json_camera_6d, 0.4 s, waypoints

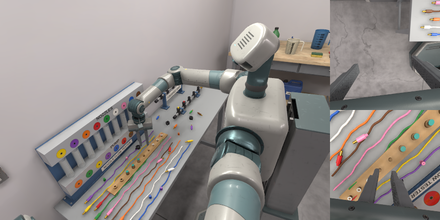R -122 194 1123, 9 81 57, -99 12 -1, 28. L -236 443 481, 9 82 57, 40 -55 73, 128. Base. Camera 876, -9 -82 -57
{"right": {"position": [-0.122, 0.194, 1.123], "rotation": [0.076, 0.570, -0.818, -0.993, 0.116, -0.012], "gripper": 0.028}, "left": {"position": [-0.236, 0.443, 0.481], "rotation": [-0.911, -0.166, 0.377, 0.402, -0.554, 0.729], "gripper": 0.128}, "base": [0.000, 0.000, 0.000]}

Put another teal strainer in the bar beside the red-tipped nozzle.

{"right": {"position": [-0.200, 0.289, 1.025], "rotation": [0.340, 0.515, -0.787, -0.937, 0.259, -0.235], "gripper": 0.028}, "left": {"position": [-0.236, 0.443, 0.481], "rotation": [-0.911, -0.166, 0.377, 0.402, -0.556, 0.728], "gripper": 0.128}, "base": [0.000, 0.000, 0.000]}
